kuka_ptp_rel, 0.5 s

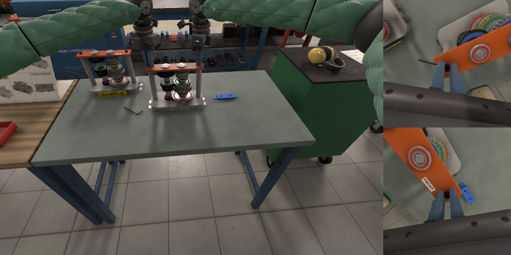R joints 99 32 -98 86 -83 87 -16, 886 -113 213, 0 1 -100, 94 -35 0, 12. L joints 90 30 -84 85 -91 96 17, 887 96 214, -1 0 -100, -62 -79 0, 11. Torso joints 645. Base. Head -6 45. Camera 148 -8 584, 69 -7 -72, -10 -100 0

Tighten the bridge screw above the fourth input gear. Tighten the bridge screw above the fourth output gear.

R: PTP_REL {A1 2.94, A2 -0.49, A3 -4.23, A4 -0.18, A5 2.86, A6 -2.46, A7 59.20}
R: GRIP(0.0)
L: PTP_REL {A1 0.95, A2 0.10, A3 -1.18, A4 0.23, A5 0.48, A6 -0.59, A7 -59.45}
L: GRIP(0.0)
SET_torso({t1 -2.6})
